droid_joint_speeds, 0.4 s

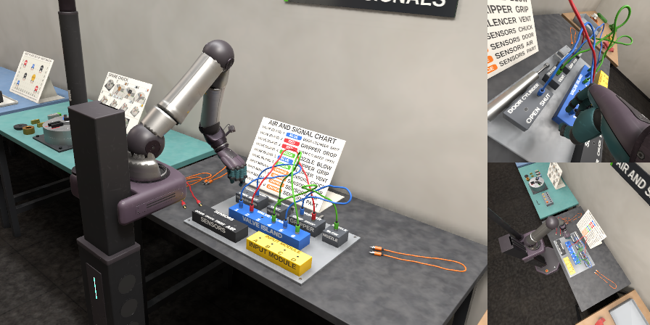R joints 13 47 34 115 103 -64 -21, 456 -20 932, 4 1 -100, 11 -99 0, 13, tips 15 27 124, 15 66 125, 7 43 74, -10 40 66, -21 39 60. Torso joints 782. Base. Camera -746 -1128 1726, 68 61 -40, 67 -74 2

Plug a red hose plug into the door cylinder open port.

[0.01, 0.00, 0.00, 0.00, 0.00, 0.01, -0.01, 0.87, 0.000, 0.000, 0.000, 0.000, 0.000, 0.000, 0.000, 0.000, 0.000, 0.000, 0.000, 0.000, 0.000, 0.000, 0.000, 0.000, 0.000, 0.008, 0.001]
